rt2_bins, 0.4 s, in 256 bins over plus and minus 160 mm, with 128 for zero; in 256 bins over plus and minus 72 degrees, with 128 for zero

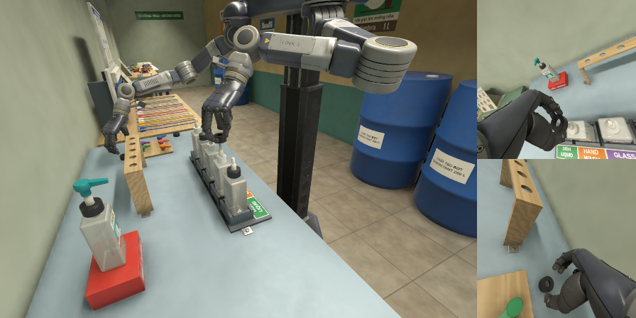R 636 -324 851, 0 1 -100, 86 51 0, 48, tips 15 15 124, 24 78 125, 6 79 125, -10 40 66, -22 39 59. L 469 193 1008, 0 0 -100, -98 -19 0, 26, tips 15 -25 124, 24 -65 126, 6 -67 125, -10 -43 56, -21 -42 51. Base. Camera 759 663 1222, -53 -71 -46, -79 62 -5

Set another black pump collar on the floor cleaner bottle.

0 128 128 128 128 128 128 126 128 128 128 128 128 128 128 128 128 128 128 128 128 128 128 127 127 128 128 128 127 226 128 128 128 128 128 128 128 128 128 128 128 128 128 128 128 128 128 128
